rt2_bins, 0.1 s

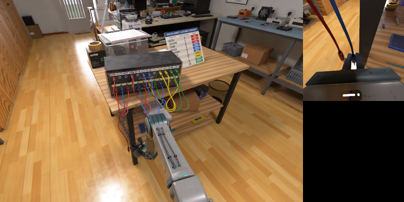R 666 151 356, 65 54 -53, 63 -77 0, 13. Base. Head -11 39. Camera 8 134 1317, 76 -15 -63, -19 -98 0

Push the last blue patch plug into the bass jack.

0 128 127 129 128 126 130 255 128 128 128 128 128
